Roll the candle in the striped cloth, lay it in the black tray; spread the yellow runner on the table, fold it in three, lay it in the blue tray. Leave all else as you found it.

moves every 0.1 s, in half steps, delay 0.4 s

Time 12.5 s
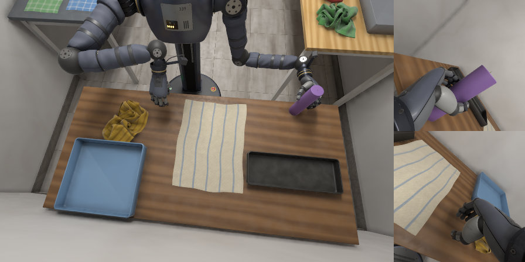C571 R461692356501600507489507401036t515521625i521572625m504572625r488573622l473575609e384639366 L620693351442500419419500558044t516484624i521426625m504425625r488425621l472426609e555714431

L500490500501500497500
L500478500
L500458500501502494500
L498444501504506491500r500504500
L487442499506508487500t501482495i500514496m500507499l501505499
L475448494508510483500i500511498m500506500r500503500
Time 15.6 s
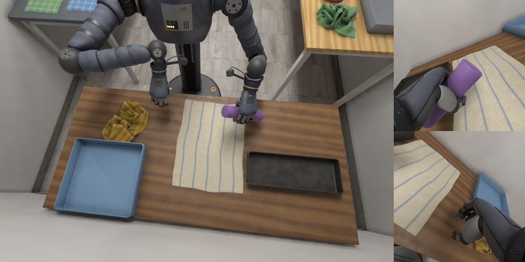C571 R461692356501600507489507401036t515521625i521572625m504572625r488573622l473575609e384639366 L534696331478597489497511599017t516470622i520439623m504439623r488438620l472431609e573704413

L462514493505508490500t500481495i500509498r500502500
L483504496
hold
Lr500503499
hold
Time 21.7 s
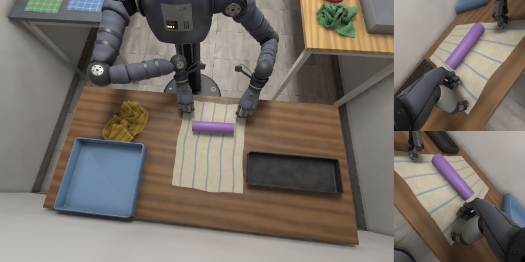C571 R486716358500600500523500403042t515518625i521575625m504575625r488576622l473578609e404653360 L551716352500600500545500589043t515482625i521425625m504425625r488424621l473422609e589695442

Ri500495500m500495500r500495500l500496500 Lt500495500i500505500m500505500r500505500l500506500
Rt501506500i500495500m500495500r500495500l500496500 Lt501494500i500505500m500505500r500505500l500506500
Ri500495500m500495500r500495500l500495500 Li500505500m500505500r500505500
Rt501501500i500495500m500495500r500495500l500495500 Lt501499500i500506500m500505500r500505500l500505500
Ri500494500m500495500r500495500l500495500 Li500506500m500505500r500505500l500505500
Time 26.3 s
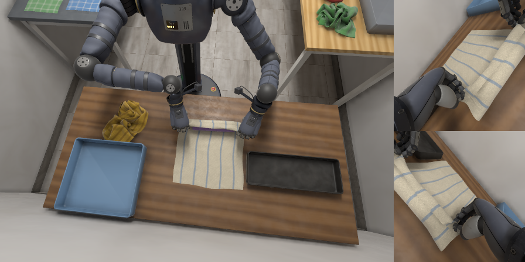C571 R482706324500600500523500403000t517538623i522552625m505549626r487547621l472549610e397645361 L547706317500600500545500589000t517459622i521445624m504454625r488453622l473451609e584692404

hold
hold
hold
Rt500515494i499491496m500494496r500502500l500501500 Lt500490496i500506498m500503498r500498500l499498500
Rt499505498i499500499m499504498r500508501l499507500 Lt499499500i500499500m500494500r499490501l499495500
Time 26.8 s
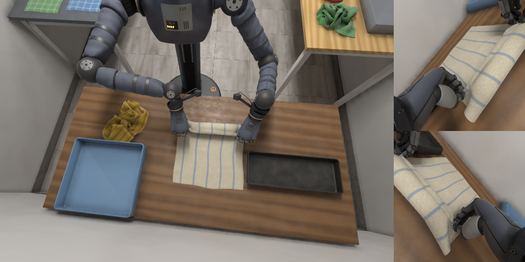C571 R482710322500600500523500403000t517538623i522552625m505549626r487547621l472549610e398646361 L547710315500600500545500589000t517459622i521445624m504454625r488453622l473451609e583693404

Rt498493501i499512501m499514499r499519502l499518501 Lt498510502i500491501m500485500r500486500l498484501
Rt498488502i499514501m500516500r500515501l500517500 Lt498515503i500489502m500481501r500484500l500482501
Rt498487502i500512500m500513500r501508499 Lt498514502i500491501m500486500l501488500
Rt499494501r501505499l502505499 Lm500492500r500493500l501494499
Rt500498500m500502500 Lt500502500m500497500
Ll500498500
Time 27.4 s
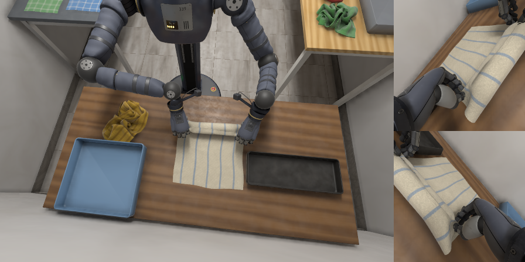C571 R482710322500600500523500403013t516533624i521562626m504561625r487563623l471564610e398646361 L547710315500600500545500589013t516467623i521437625m504441625r487440622l471437610e583693404

R498496501 L502494499
R496488500i500499500 L503488501
R491474501 L506476501e500496493
R487460501500502500500 L508462502
R473452503500504500500t500495500i500506500m500505500r500505500l500506500 L502454506496496500500
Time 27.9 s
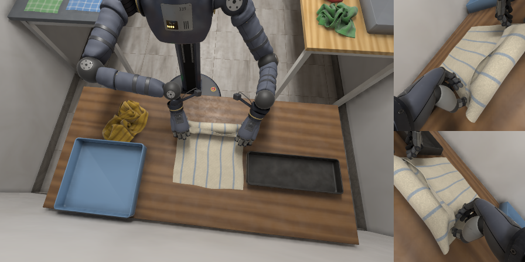C571 R482710322500600500523500403025t515527625i521567625m504567625r488568622l473569609e397646361 L547710315500600500545500589026t515473624i521433625m504433625r487433622l473431609e583692404

R456448505500510500500i500506500 L491454515492490503500
R436448508500516500500 L475462528488482503500
R421454510500520500500t500498500m500502500 L460470537486476504500
R409460510502524499500 L447480543484474505500
R402464510503524501500 L444484545482472505500
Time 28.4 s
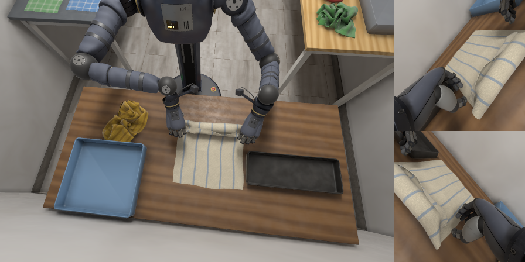C571 R476699323500600500519500402033t515523625i521571625m504571625r488571622l473574609e392640362 L547700316499600497542503591026t515473624i521433625m504433625r487433622l473431609e584691403

R401470509504520502500 L441494549477474505500
R401476509506516501500 L441506552475480506500
R408480509506512498500 L442524554473486506500
R422486507504510500500 L441542556470492505500
R443492503504506502500 L443550555467498504500
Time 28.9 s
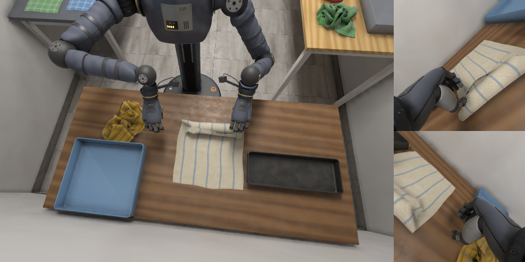C571 R452689325500600501499501400036t515521625i521572625m504573625r488573622l473575609e373634372 L534695327497598479518521596026t515473624i521433625m504433625r487433622l473431609e579699412

R466494503504504502500 L448550549469500503500
R486496500 L461542539476500503500
L474530526484500501500
R499500498 L485518514490500499500
hold
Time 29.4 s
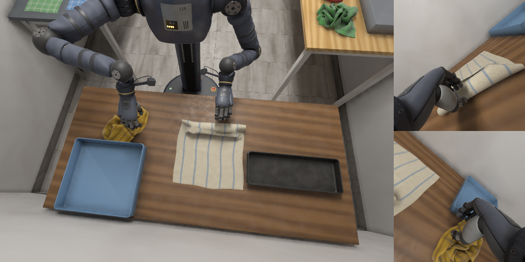C571 R433685327500600505491505401036t515521625i521572625m504573625r488573622l473575609e361632383 L518704341494588453510548587026t515473624i521433625m504433625r487433622l473431609e568710442

hold
hold
hold
hold
Lt515495500i501489501m500495502r500499500
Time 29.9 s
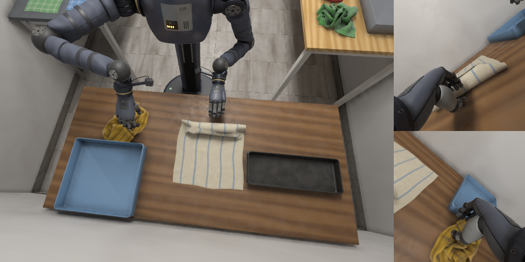C571 R433685327500600505491505401036t515521625i521572625m504573625r488573622l473575609e360632383 L515708344494584446510555583026t515473624i521433625m504433625r487433622l473431609e563710453

Lt539476492i502465498m499476504r499488502l498496500
Lt549457477i504442486m500445498r497458499l495485499
Lt534444462i504444476m500433484r496443490l490464490
Lt501443456i503463477m501448479r496440474l490457480
Lt487463471i502482485m501474483l493466479
Lt487484488i501492492m500489491
Lt493496499i501496496m500492492r500495494l499493493
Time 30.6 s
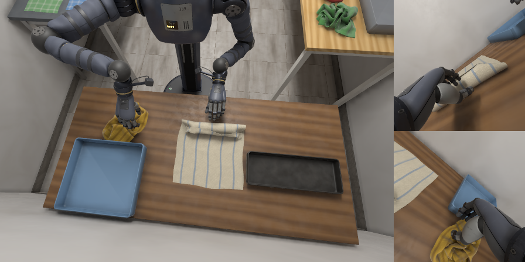C571 R433685327500600505491505401036t515521625i521572625m504573625r488573622l473575609e360632383 L515708344494584446510555583040t563443611i524385619m504391629r485404624l469420609e563710452

L500502500m500494494r500499499
L500514500i500499499
L499530498
L500550496t501500500r500500499
L499562491
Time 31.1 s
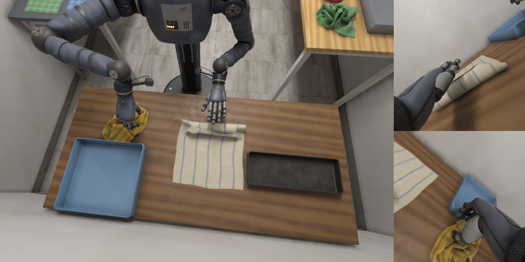C571 R433685327500600505491505401036t515521625i521572625m504573625r488573622l473575609e360632383 L515708344494584446510555583029t556396575i527357597m504348604r482356599l460378586e564710452

L498554482t499500500
L497536469t497499500r500501500
L496518448r500497496
L492506432t499499500
L491502423t501500500r500497495
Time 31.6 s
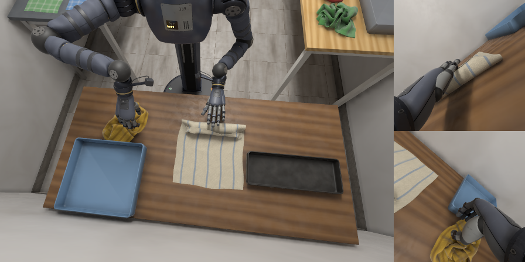C571 R433685327500600505491505401036t515521625i521572625m504573625r488573622l473575609e360632383 L514720343494584446510555583030t557397575i527357597m504346602r482358601l460377585e561710456

L491496418r501500499
L491494418t501500500
L492494420r500501500
L492494420t502501501r499496495
L492496420t499500501
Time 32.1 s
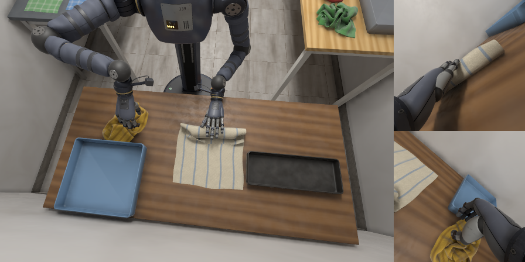C571 R433685327500600505491505401036t515521625i521572625m504573625r488573622l473575609e360632383 L512723326494584445510555583029t555395574i527357597m504346602r482358601l460377585e557714438

L489498419t501501501
L489498419t498500501e485484424
L492500420t499500501
L493502419t502501500
L491500418
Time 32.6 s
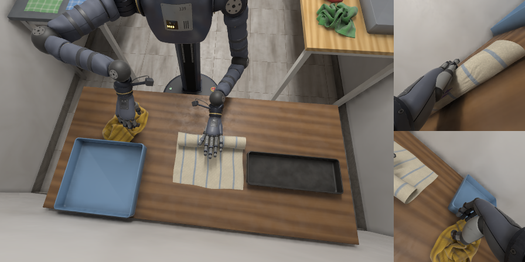C571 R433685327500600505491505401036t515521625i521572625m504573625r488573622l473575609e361632383 L510721304494584446510555583029t555396574i527357597m504346602r483359602l460377585e553713417

L490500421e485470431
L491502430e495466437
L494502442
L495502456
L495500465
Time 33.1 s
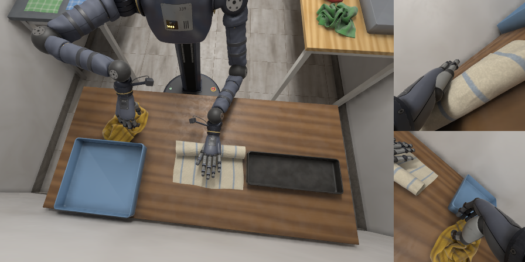C571 R433685327500600505491505401036t515521625i521572625m504573625r488573622l473575609e360632383 L507720282494584446510554584030t556396575i527357597m504346602r483358602l460377585e548706397

L498496475
L499490487
L500482504t499499500
L503474524
L507476555
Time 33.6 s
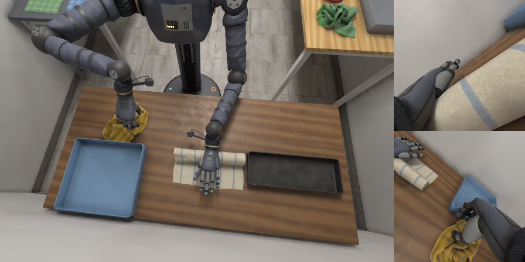C571 R433685327500600505491505401036t515521625i521572625m504573625r488573622l473575609e360632383 L506721269494584446510554584030t556397575i527357597m504346602r483358602l460377585e545700387

L509486585t498499500
L513496603t497499500
L513504610t497499500
L512510608t499500500
L512514601t502501500
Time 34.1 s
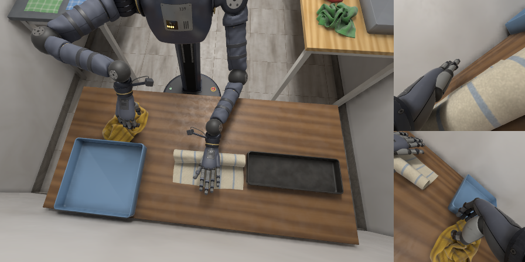C571 R433685327500600506491506401036t515521625i521572625m504573625r488573622l473575609e360632383 L507716276494584446510555583030t556396575i527357597m504346602r483358602l460377585e550704395

L508514580
L506510553
L502504525
L502502506
hold
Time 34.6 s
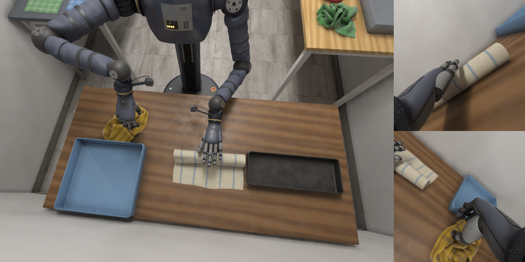C571 R433685327500600505491506401036t515521625i521572625m504573625r488573622l473575609e360632383 L510718304494584445510555583030t554396575i527357597m504346602r483358602l460377585e557712418

hold
L500510500
L499520498
L498524485
L496520464
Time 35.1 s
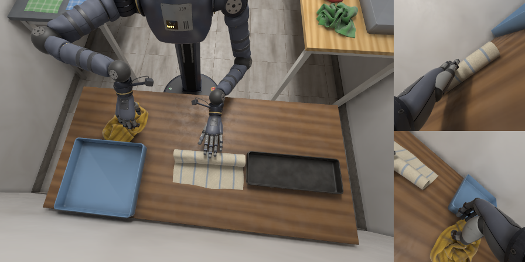C571 R433685327500600505491505401036t515521625i521572625m504573625r488573622l473575609e360632383 L510718308494584446510555583030t555396575i527357597m504346602r483358602l460377585e558712421

L494512442r500497496
L490506425r500501500
L490502417r500500499
L490500417r501500499
L490496417r501500498
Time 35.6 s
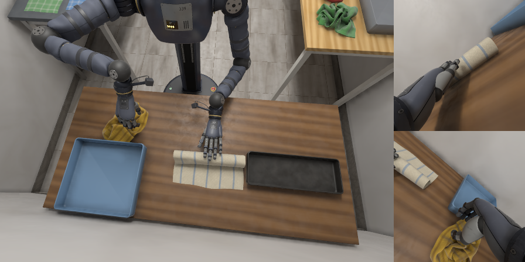C571 R433685327500600505491505401036t515521625i521572625m504573625r488573622l473575609e360632383 L510723303494583445510555583030t555396575i527357597m504346602r482356599l460377585e555712416

L490492417r501499497
L490494417r500496495
L490494417r499496495
L491496423t502501501
L494498431r500501501
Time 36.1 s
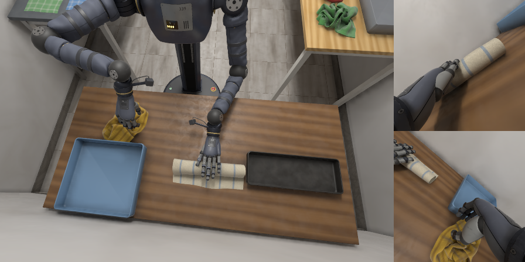C571 R433685327500600505491505401036t515521625i521572625m504573625r488573622l473575609e361632383 L507722281494584446510555583029t554396574i527357597m504346602r483359602l460377585e548706396

L493500445r500498497
L496502457r500497496
L498502471t501500500
L500500481
L502490499t502501500
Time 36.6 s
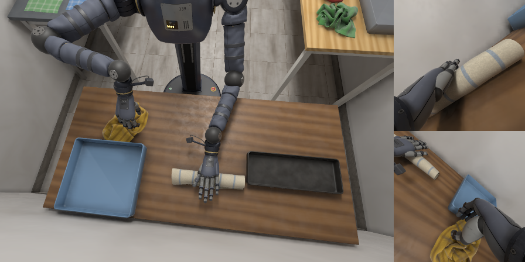C571 R433685327500600505491505401036t515521625i521572625m504573625r488573622l473575609e360632383 L505721260494584446510555583030t556396575i527357597m504346602r483359603l460377585e540695380

L503482519t501500500
L507480555e539536539
L512486585t498499500
L513500603
L512508604t497499500
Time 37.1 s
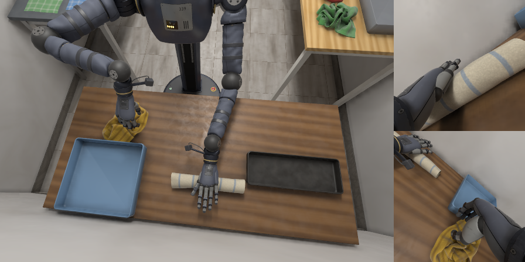C571 R433685327500600506491506401036t515521625i521572625m504573625r488573622l473575609e360632383 L504719255494584446510554583031t558397575i527357597m504346602r483358602l460377585e539693378

L508512583
L505510556t500500499
L504506528t501500500
hold
hold
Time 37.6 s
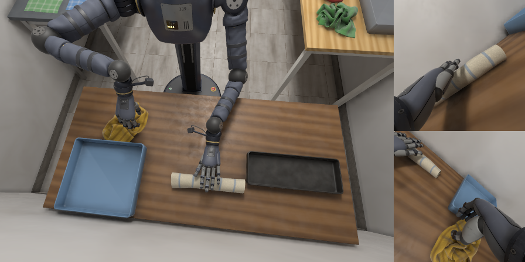C571 R433685327500600505491505401036t515521625i521572625m504573625r488573622l473575609e360632383 L507718279494584445510555583030t556396575i527357597m504346602r483358602l460377585e549706397

Lt499500500
L499500498
L500506493
L498514485
L496520472
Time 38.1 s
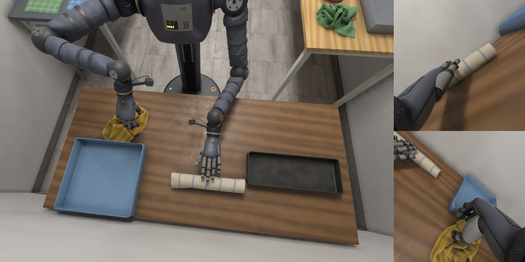C571 R433685327500600505491505401036t515521625i521572625m504573625r488573622l473575609e360632383 L508719284494584446510555583030t556396574i527357597m504346602r483358602l460377585e551707400

L496520460
L494512447
L494508438r500501500
L493506440r500500499
L495504451
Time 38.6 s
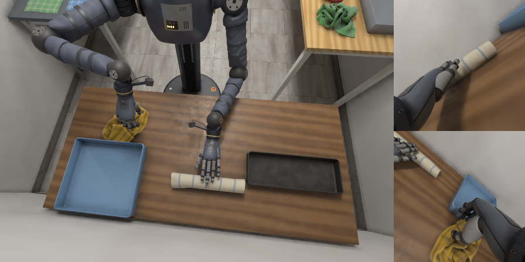C571 R433685327500600505491505401036t515521625i521572625m504573625r488573622l473575609e360632383 L507722279494584446510555583030t555396574i527357597m504346602r483357600l460377585e548706396

L496504464r500500498
L496500474r500500497
L498490485
L499474491503500501500r500498495
L501452490507500500500r500499500
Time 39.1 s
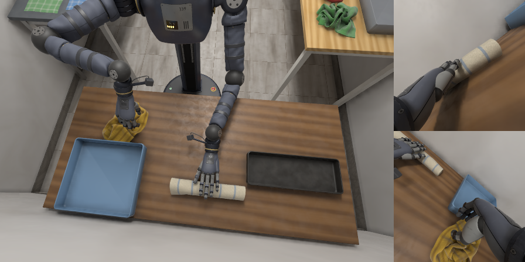C571 R433685327500600505491505401036t515521625i521572625m504573625r488573622l473575609e360632383 L506723265494584445510555583030t555396574i527357597m504346602r483356599l460377585e542699385

L502430485513500499500r500501503
L504418476522500498500r500502503
L502416470527500497500r500499500e506422435
L501432476522500498500e499430446
L502454485515500498500r500499499e495452465
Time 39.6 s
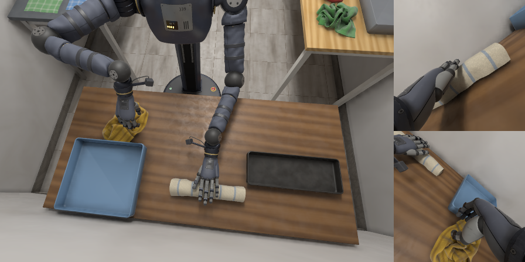C571 R433685327500600505491505401036t515521625i521572625m504573625r488573622l473575609e360632383 L505716261494586449510551585030t555396574i527357597m504346602r482355596l460377585e543693378

L501478494509500499500e494478483
hold
L500500500
Lr500501500
Lr500496495
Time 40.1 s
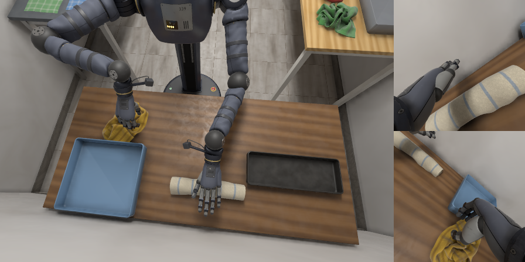C571 R433685327500600505491505401036t515521625i521572625m504573625r488573622l473575609e360632383 L506699256497594466511535593030t555396574i527357597m504346602r482356599l460377585e542679366

Lt511507504i499505505m500503502r500496495
Lt523532521i497514515m500510509r500501500l501501502
Lt514562538i496523520m500525517r502516513l504504505
Lt479585545i496531521m500536519r504524517l507511511
Lt442585529i497523513m500533513r504525513l509512512
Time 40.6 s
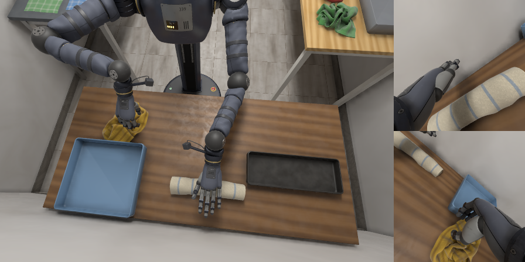C571 R433685327500600505491505401036t515521625i521572625m504573625r488573622l473575609e360632383 L506699256496594466511534593030t558398575i526358598m504347603r483357600l460377585e542679366

Li498514506m500520505l508513511
Lt472528499m500509501r501507502l505509507
Lt490510497r500505501
Lt494503499
Lt495498500i500502501m500504500r500506501l501502501
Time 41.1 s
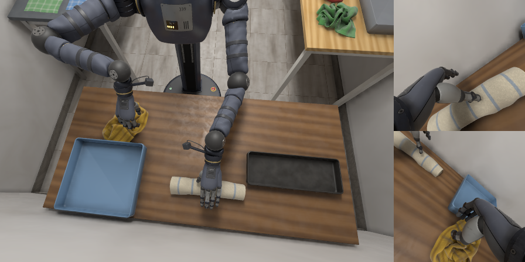C571 R433685327500600505491505401036t515521625i521572625m504573625r488573622l473575609e360632383 L506699256496594466511534593096t528503626i521393623m504390625r487388620l470390598e542679366

L503502501504500500500
L506506501509500499500
L507514500515498498500r500501500
L506524498518498498500
L503536498513498499500
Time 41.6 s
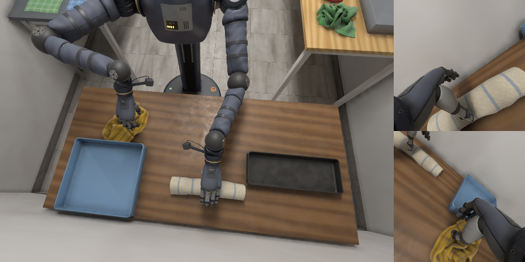C571 R433685327500600505491505401036t515521625i521572625m504573625r488573622l473575609e360632383 L506699256496594467511533594096t516510624i521396625m504396625r488395622l472398603e542678366

L504546495507498500500
L501546494
L500538496
L499524498
L500512500
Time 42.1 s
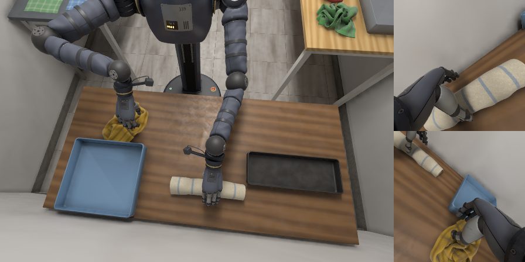C571 R433685327500600505491505401036t515521625i521572625m504573625r488573622l473575609e360632383 L507707255498598479509521597096t515509623i521396625m504397625r488396622l472398603e539675364

hold
L501502502
L500500500t500492501i500506501m500505500r500503500l500501501
Li500507501r500504500
Lt500493500m500505500r500504500
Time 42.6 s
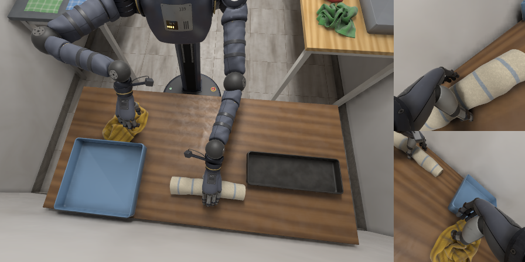C571 R433685327500600505491505401036t515521625i521572625m504573625r488573622l473575609e360632383 L507713255498598479509521597096t515509623i521396625m504397625r488396622l472398603e537676364

Lt500495500i500503499m500506500r500504500l500503502
Lt499495500i500503499r500504500l500504502
Lt499494500i500504500m499505500r500504500
Lt500494500i500506500m499505500r500504500l500502501
Lt500495500i500506500m500505500r500504500l500502501
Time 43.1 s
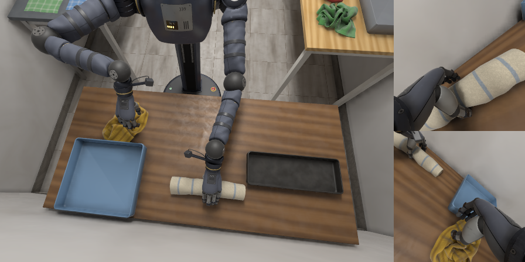C571 R433685327500600505491505401036t515521625i521572625m504573625r488573622l473575609e360632383 L507713255498598479509521597082t516500624i521404626m505403625r488401622l472399604e537676364

Lt500495500i500505500m500505500r500504500l500502501
Lt500495500i501506500m500505500r500504500l500503501
Lt500496500i501506500m500505500r500505500l500504502
Lt500496500i500505500m500505500r500505500
Lt500496500i500505500m500505500r500505500l500508502
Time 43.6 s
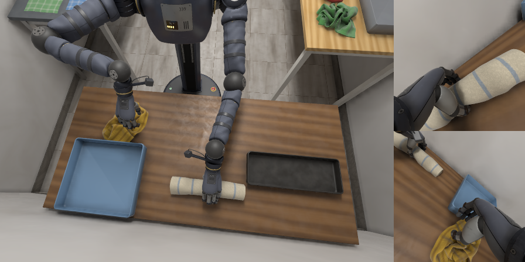C571 R433685327500600505491505401036t515521625i521572625m504573625r488573622l473575609e360632383 L507713255498598479509521597065t515492624i520412625m504412625r488408622l472404607e537676364

Li500505500m500505500r500505500l501508501
Lt500496500i500505500m500505500r500505500l500506500
Li500505500m500505500r500505500l500504500
Lt500501500i500505500m500505500r500505500l500505500
L501500502502500499500i500505500m500505500r500505500l500506500
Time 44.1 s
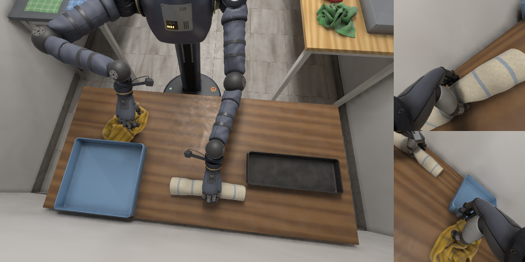C571 R433685327500600505491505401036t515521625i521572625m504573625r488573622l473575609e360632383 L507713255498598479509521597054t515488624i521419625m504419625r488415622l472414609e537676364

Li500505500m500505500r500505500l500505500
Lt500499500i500505500m500506500r500505500l500505500
Li500506500m500506500r500505500l500506500
Lt500499500i500506500m500506500r500506500l500505500
Li500506499m500507499r500506500l500505500
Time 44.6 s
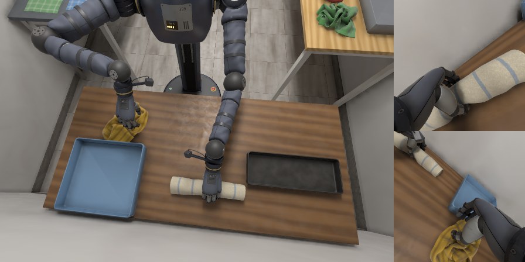C571 R433685327500600505491505401036t515521625i521572625m504573625r488573622l473575609e360632383 L507713255498598479509521597054t515492624i521423626m504423626r488422622l472422609e537675364

Lt500498500i500507499m500507499r500506499l500505500
Lm500507499r500506499l500505500
Lt500497500r500506499l500505500
Li500505500m500501499l500505500
Lr500505500l501505500
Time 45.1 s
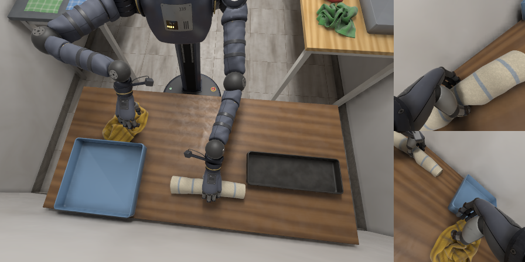C571 R433685327500600505491505401036t515521625i521572625m504573625r488573622l473575609e360632383 L507713255498598479509521597054t515496624i521428625m504428626r488428622l472430609e537675364

Li500506500r500505500l501506500
Lt499491501i499504499m500502500r500505500l501500500
Lt499478499i499510497m500505499
Lt500465497i499516495m501508498r501506498
Lt501461495i500518495r501507498l500501499
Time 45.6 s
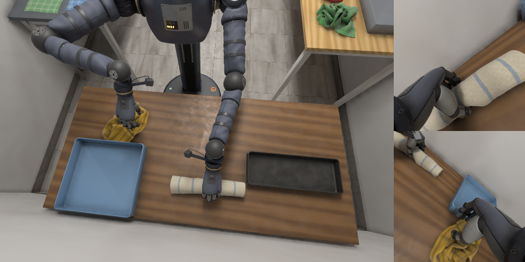C571 R433685327500600505491505401036t515521625i521572625m504573625r488573622l473575609e360632383 L507713255498598479510521597054t517498624i521430626m504430625r487431622l472435610e537675364

Lm501509497l500502499
Lr500506498
Li499519494
hold
hold
hold
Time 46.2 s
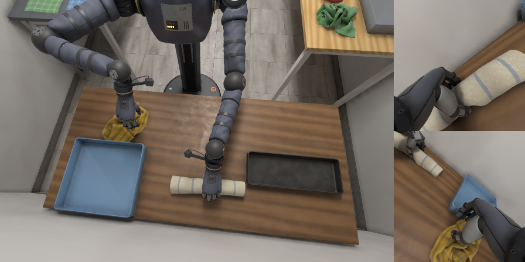C571 R433685327500600505491505401036t515521625i521572625m504573625r488573622l473575609e360632383 L507713255498598479510521597052t517497624i522430626m504431625r488431622l472434609e537675364

L500496500
L500486500
L500470500
L502452499
L510440501
L520432506
L540430510
